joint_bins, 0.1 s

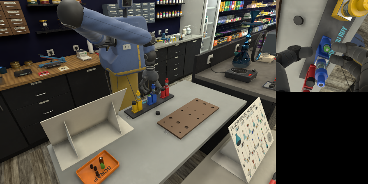R joints 114 27 -115 129 -67 9 -23, 568 -68 117, 0 0 -100, -85 -52 0, 35, tips 0 -30 159, 15 28 160, -15 28 160. Torso joints 688. Base. Camera 1379 -538 640, -80 37 -48, 44 89 -5

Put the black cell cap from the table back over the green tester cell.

128 128 127 119 127 131 120 60 128 128 128 128 128 128 128 128 128 128 128 128 128
